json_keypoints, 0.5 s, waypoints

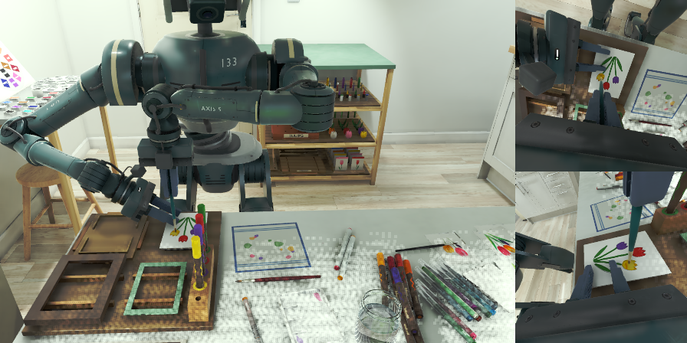R 274 -83 38, 0 83 -56, 100 0 0, 30. L 324 -73 144, 1 -1 -100, -1 100 -1, 7. Base. Camera 1084 92 601, -88 4 -48, 4 100 0
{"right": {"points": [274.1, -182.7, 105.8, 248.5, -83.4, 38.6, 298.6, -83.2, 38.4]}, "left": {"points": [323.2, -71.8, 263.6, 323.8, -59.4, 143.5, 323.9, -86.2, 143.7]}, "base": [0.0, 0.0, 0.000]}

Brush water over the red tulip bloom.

{"right": {"points": [274.4, -182.9, 102.8, 248.3, -84.5, 34.5, 298.4, -84.3, 34.0]}, "left": {"points": [317.8, -80.4, 262.6, 318.2, -70.4, 142.6, 318.4, -90.9, 142.6]}}
